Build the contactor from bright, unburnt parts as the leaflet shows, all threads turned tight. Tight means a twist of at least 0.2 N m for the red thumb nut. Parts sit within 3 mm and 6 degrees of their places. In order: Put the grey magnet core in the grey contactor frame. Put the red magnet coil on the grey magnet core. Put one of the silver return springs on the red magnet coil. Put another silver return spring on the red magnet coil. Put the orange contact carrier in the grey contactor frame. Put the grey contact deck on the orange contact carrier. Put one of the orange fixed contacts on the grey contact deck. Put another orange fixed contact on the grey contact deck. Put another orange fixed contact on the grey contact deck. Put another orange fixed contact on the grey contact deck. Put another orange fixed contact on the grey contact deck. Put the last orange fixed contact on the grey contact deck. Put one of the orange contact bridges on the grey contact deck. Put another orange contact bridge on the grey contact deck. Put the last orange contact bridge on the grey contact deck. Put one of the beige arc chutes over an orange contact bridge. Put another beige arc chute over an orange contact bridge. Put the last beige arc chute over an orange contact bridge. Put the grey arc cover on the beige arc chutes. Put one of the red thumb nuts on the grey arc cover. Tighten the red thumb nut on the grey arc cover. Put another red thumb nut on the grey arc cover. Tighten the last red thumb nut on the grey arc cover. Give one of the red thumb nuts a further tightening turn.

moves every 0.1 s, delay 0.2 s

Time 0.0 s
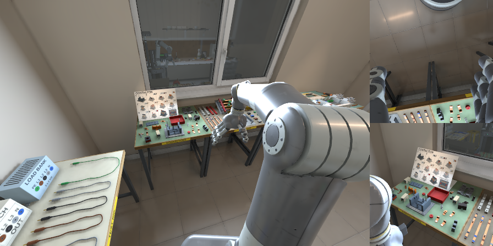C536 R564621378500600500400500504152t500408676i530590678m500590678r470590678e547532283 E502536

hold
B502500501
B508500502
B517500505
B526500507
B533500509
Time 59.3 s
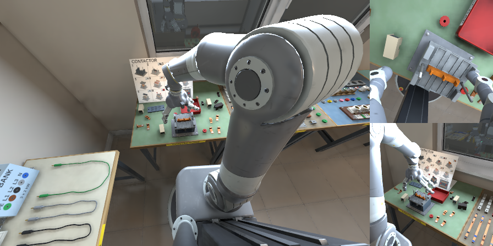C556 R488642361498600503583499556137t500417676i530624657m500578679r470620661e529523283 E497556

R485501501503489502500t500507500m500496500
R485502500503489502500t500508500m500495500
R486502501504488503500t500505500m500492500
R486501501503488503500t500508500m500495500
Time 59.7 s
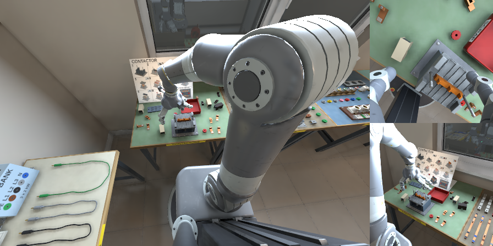C556 R482643361495600507571498570124t500426676i530624657m500573678r470619662e528523283 E497556

R486501500503489503500t500507500m500492500
R485502501503489503500t500508500m500495500
R486501501503488503500t500507500m500492500
R486501501502488503500t500507500m500495500
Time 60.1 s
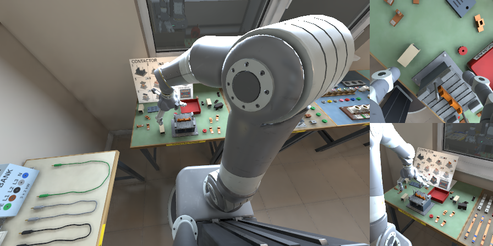C556 R475644362489599511557497582107t500434676i530624657m500564678r470619662e528523283 E497556

R486502501502489503500t500507500m500492500
R485502501502489504500t500507500m500495500
R486502501502488504500t500507500m500492500
R486502501502488504500t500507500m500495500
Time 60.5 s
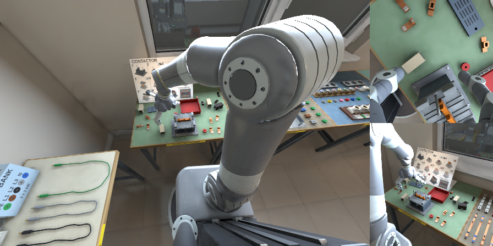C556 R468644362482598511542497591093t500441676i530624657m500557678r470619662e527524285 E497556

R486501501502489504500t500507500m500492500
R486501500502489503500t500507500m500495500
R486502500501488503500t500507500m500492500
R486503501501488504500t500502500m500496500
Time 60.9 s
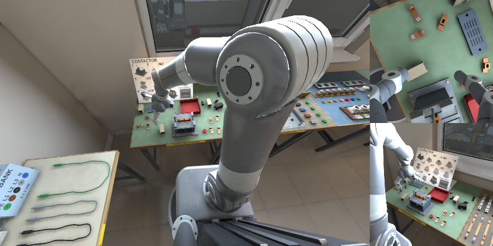C556 R462645363476596511525496597078t500448676i530624657m500549678r470619662e527525288 E497556

R486502502501489505500t500509499i500496504m500484498r500503498
R486502501501489504500t500506500i500501500m500495500r500506495
R486503502501488504500t500512500m500493500
R485503501500488504500t500510500m500496501
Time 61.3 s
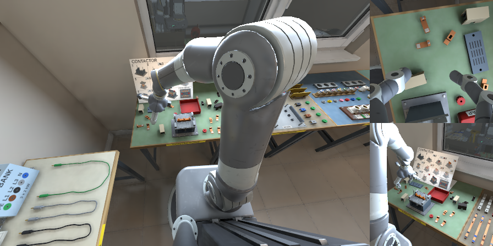C556 R455646363469595507507495600059t500455676i530623658m500538677r470621660e526526292 E497556

R486503501500489504500m500492500
R485505501500490504500t500502500i500499500m500497500
R484508502500491503500t500509498i500496503m500486497r500497503
R480515502500494502500t500505500i500500499m500495500r500500499
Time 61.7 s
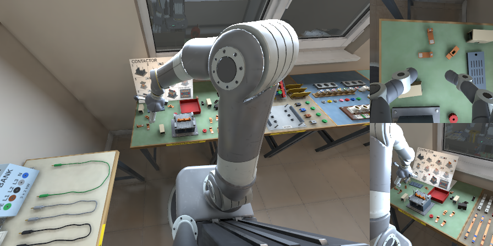C556 R448648364463593501489495599046t500464676i530624657m500533678r470625657e525528299 E497556

R477522501500497502500t500508500i500502499m500493500r500500499
R484525501t500501501m500500501r500502498
R494522500t500508498i500497503m500487496r500497503
R499512500t500502501i500499501m500498501r500501500
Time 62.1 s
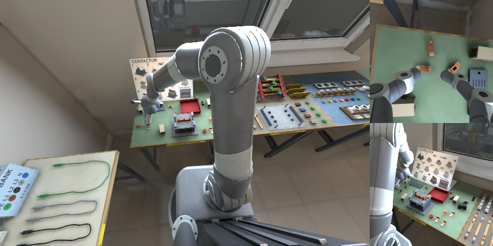C556 R440657364461592498483495598032t500470676i530626656m500526677r470624657e522533308 E497556

Rt500504500m500498501
Rt500503501m500501502
Rt500501500
Rt500511497i500498501m500483494r500497502
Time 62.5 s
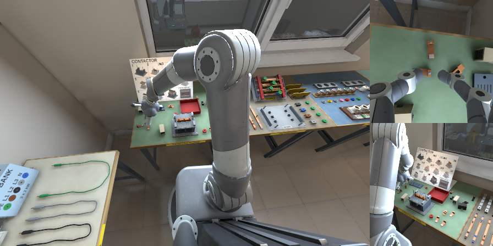C556 R439660364460592499483494598024t500474676i530624658m500522678r470625657e521535310 E497556

R500501500t500502500i500500499m500499500r500499500
R500505500t500507498i500499501m500492497r500498501
R500509500t500498501i500503497m500508503r500502498
R501513499500499500500t500498501
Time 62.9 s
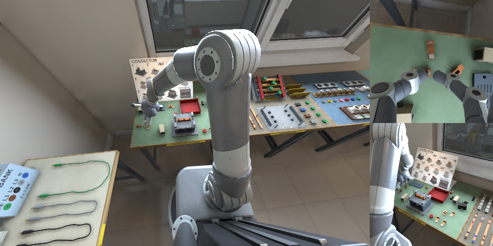C556 R439661364460592499483494598012t500479675i530620661m500515676r470623658e521535311 E497556

R501516499t500501502i500504496m500501503
R500515500t500503501
R500511500m500495500
R500506500t500505500m500494500
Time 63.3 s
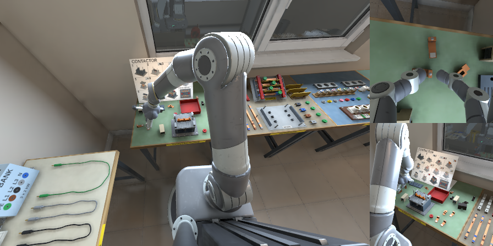C556 R440667364460592498482494598014t500480676i530619662m500517678r470624657e520537314 E497556

Rt500505500m500494500
Rm500495500
Rt500505500m500500499
Rt500502499m500494497r500500501
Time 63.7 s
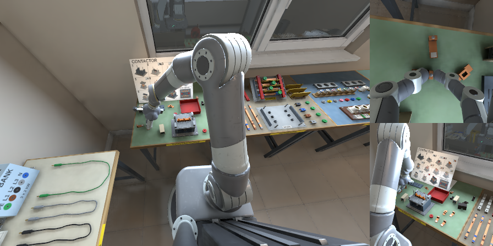C556 R439668364460592498482494598005t500484676i530620661m500512679r470624657e519538315 E497556

Rt500505498i500502498m500489495r500497503
Rt500507497i500497502m500482493r500493506
Rt500508497i500494505r500493506
R500501500i500494505r500492506
R500495500i500496503m500485493r500492506
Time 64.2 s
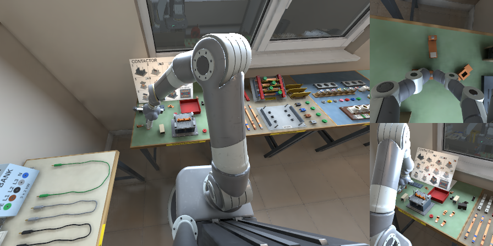C556 R439668364460592498483494598003t500485675i530615665m500511678r470620661e519538315 E497556

R501487500i500496502r500492506
R507474501t500505498i500497502m500490496r500492505
R516465502t500503499m500493498r500492505
R528463504500501500500t500504498i500497502m500493497r500493504
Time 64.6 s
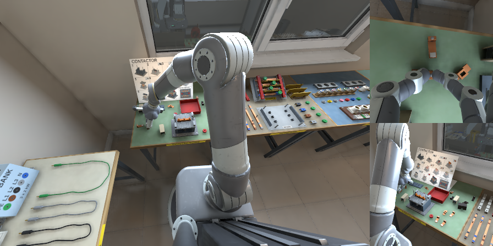C556 R440664364460592498483494598002t500485676i530609670m500511678r470611668e521535311 E497556

R537466505500502499500t500505498i500498501m500491497r500492504
R543471506t500506497m500489495r500493504
R546474506500501500500t500507497i500498501m500488495r500493503
R547475507499502500500t500508496i500496502m500487494r500495502
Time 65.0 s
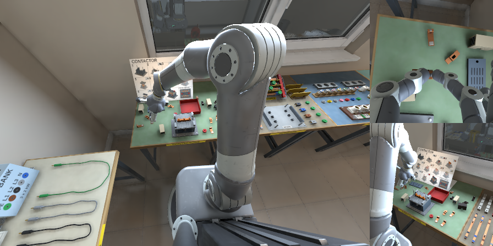C556 R453649366461592500485493599003t500484676i530606671m500511678r470602673e529528299 E497556

R548476506499502500500t500509496i500495502m500486494r500496502
R549480507499502500500i500496502
R549487507i500495502
R541506506499501499500i500494503
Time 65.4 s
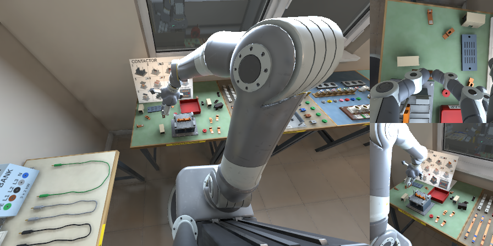C556 R474638369460592501487493599003t500485675i530602673m500511678r470596676e535524288 E497556

R532523505500501499500
R518528502t500508497i500496502m500488495r500499500
R506524501t500505498m500493497
R500514500t500506498m500491496
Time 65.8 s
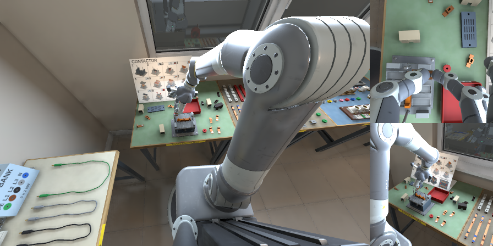C556 R491642371460592502489493599003t500485675i530596676m500511678r470595676e538525290 E497556

Rt500505498m500493497
R500499499500501500500t500504499i500501499m500494498r500502499
Ri500503498r500504498
Ri500505497r500506497
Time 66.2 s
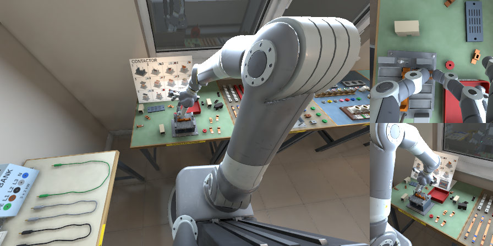C556 R491647371461592502489494599003t500484675i530595676m500511678r470594676e538525292 E497556

R501500500i500505497r500506497
R501500500500499501500
R500501500500499502500i500503499r500503499
R500501500499499502500
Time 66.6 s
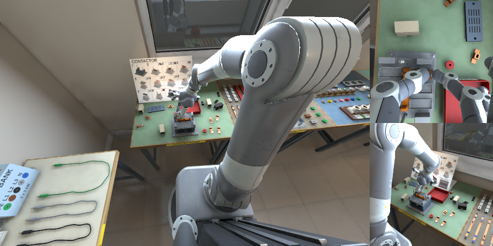C556 R491647371460592502490494599004t500484676i530600673m500511678r470600673e538525292 E497556

R500500500499499502500
R501500500500499502500
R501500500500498502500
R500500500499498502500
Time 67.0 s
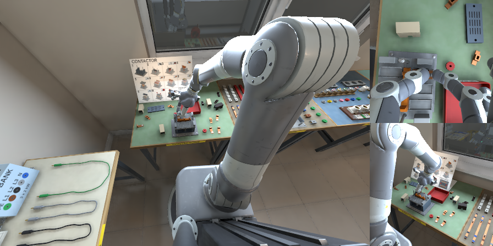C556 R491647371458591500488494599004t500484676i530602673m500511678r470602673e539526293 E497556

R500500501499499502500
R500501500
R500502499500500501500
R500503500
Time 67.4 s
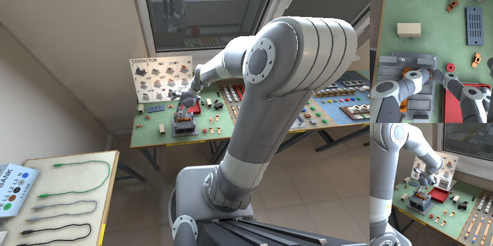C556 R491648371455589499486494599004t500484676i530602673m500511678r470602673e540526295 E497556

R501503500
R500503500
hold
R500501500t500504498m500492497
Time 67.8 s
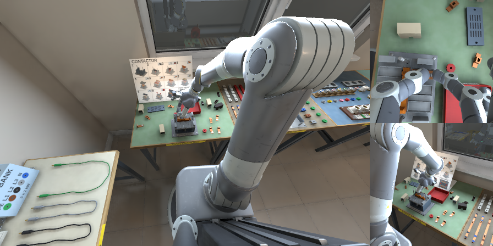C556 R492649371454589499486494599004t500485676i530602673m500512679r470602673e540527296 E497556

Rt500505497i500498501m500491496r500498501
Rt500506497i500496502m500489495r500496502
Rt500505498m500492497
Rt500502500i500501500m500497499r500501500
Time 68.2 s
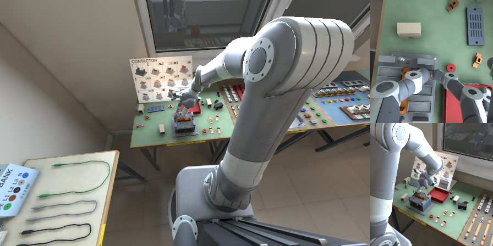C556 R491649371454589499486494599003t500485675i530601673m500511678r470602673e540527296 E497556

R500500500t500499500i500503499m500501500r500503499
Rt500498500m500503500
R500498500t500496500i500501499m500504500r500501499
R500490500t500495500m500504500
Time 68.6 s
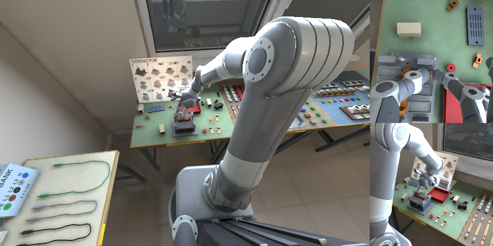C556 R491649371454589499486494599005t500484675i530602673m500513679r470602673e540527296 E497556

R498480500500501500500i500504497m500505500r500504497
R489472498500507499500t500499500i500513492r500513492
R478469496500514497500t500497501i500516490m500504500r500516489
R468480493500518496500i500514490r500515489
